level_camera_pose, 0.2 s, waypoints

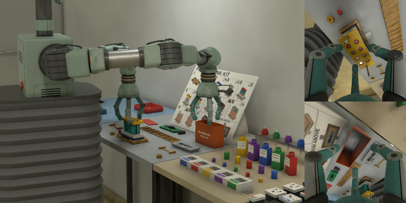R 216 468 1946, 0 100 0, -84 0 -55, 85, tips 0 -51 147, 44 25 147, -44 25 146. L -97 485 2028, 1 100 0, 86 -1 52, 71, tips 0 45 147, 37 -21 146, -36 -21 146. Base. Camera 577, 0 20 98, 100 1 0
R554617736500600500416500445085t500500500i500500500m500500500 L476621757501600500586499552071t500500500i500500500m500500500 B500500500

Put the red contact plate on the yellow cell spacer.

R554617737500600500416500445085 L476621757501600500586499552075t500501499i502499500m497499500
